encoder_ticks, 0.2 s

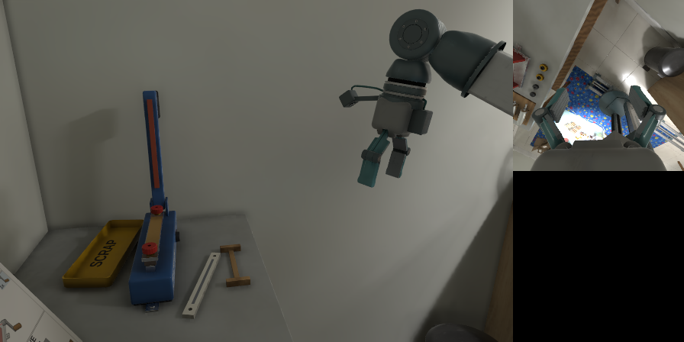R joints 49 117 116 105 6 -109 6, 481 -469 255, 16 -2 -99, -79 -60 -11, 96. Torso joints 485. Base. Camera 787 67 458, -17 -94 -30, -98 18 -1
2611,3374,116,105,2121,803,2116,96,485,0,0,2048

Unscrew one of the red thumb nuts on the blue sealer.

2610,3373,116,106,2120,803,2116,96,485,20,0,2048
